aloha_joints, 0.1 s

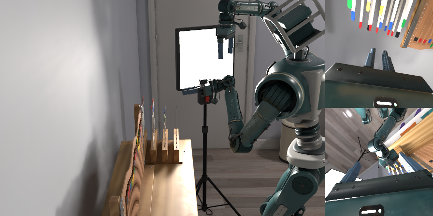R joints 145 12 -103 83 -37 97 -112, 352 -6 427, 0 0 -100, 0 100 0, 110. L joints 29 -11 -42 109 -61 -93 43, 520 79 247, 86 47 -17, -48 88 0, 21. Torso joints 432. Base. Camera -302 1728 849, 47 -81 -35, -87 -49 -3
[0.508, -0.195, -0.737, 1.909, -1.071, -1.621, 0.747, 0.19, 2.525, 0.214, -1.800, 1.454, -0.653, 1.699, -1.950, 1.00, 0.432, 0.000, 0.000, 0.000]

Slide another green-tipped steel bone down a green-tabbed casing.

[0.495, -0.228, -0.781, 1.729, -1.103, -1.568, 0.909, 0.19, 2.525, 0.214, -1.800, 1.455, -0.653, 1.698, -1.950, 1.00, 0.433, 0.000, 0.000, 0.000]
